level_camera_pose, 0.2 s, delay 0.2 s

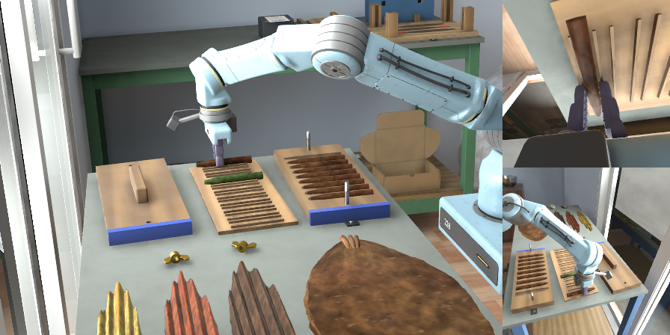R -102 602 1739, 0 100 0, 21 0 -98, 15. Camera 627, -2 34 94, 100 5 0
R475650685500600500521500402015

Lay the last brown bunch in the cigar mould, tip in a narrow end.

R481643684500600500521500402012
